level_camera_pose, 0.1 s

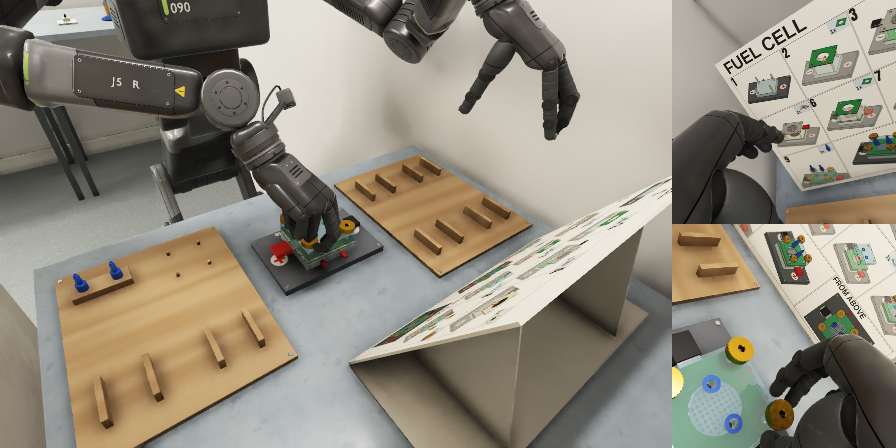R -30 385 431, 0 100 0, 89 1 -45, 28, tips 14 25 124, 24 69 126, 5 67 126, -10 42 58, -22 40 53. L 241 210 489, -1 100 0, -80 0 59, 96, tips 15 12 123, 21 -106 124, 4 -106 125, -13 -107 122, -28 -105 102. Base. Camera 446, 2 64 77, 100 -3 0
R493596358500600500589501455028t500500500i500500500m500500500r500500500l500500500 L560553372499600500420500559096t500500500i500500500m500500500r500500500l500500500 B500500500

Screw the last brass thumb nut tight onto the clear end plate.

R493596357500600501599500486027t501501500i500499500m501501500r500497504l500499503 Lr500501500
